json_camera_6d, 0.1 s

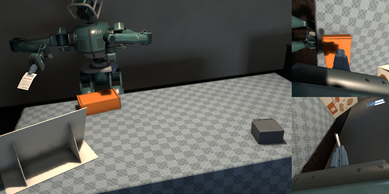R -689 -142 1668, -17 77 -62, -12 -64 -76, 0. L -205 -169 1762, 7 89 44, 11 43 -89, 0. Base. Camera 853, -6 -90 -44
{"right": {"position": [-0.689, -0.142, 1.668], "rotation": [0.979, 0.053, -0.198, -0.119, -0.639, -0.760], "gripper": 0.000}, "left": {"position": [-0.205, -0.169, 1.762], "rotation": [0.992, -0.109, 0.067, 0.108, 0.433, -0.895], "gripper": 0.000}, "base": [0.000, 0.000, 0.000]}

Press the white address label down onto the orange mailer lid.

{"right": {"position": [-0.688, -0.143, 1.668], "rotation": [0.979, 0.055, -0.198, -0.118, -0.640, -0.759], "gripper": 0.000}, "left": {"position": [-0.204, -0.169, 1.762], "rotation": [0.992, -0.107, 0.068, 0.108, 0.432, -0.895], "gripper": 0.000}, "base": [0.004, -0.020, -0.059]}
